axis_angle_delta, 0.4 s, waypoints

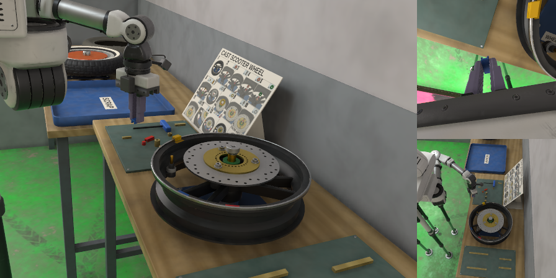R 481 167 161, 0 1 -100, 52 -85 -1, 13. Base. Camera 249 -801 541, 38 83 -40, 92 -38 8

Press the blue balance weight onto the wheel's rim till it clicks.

position: 0.4 -9.2 3.9; rotation: -0.01 0.02 -1.00 26.8; gripper: 0.0
base: 0.0 0.0 0.0
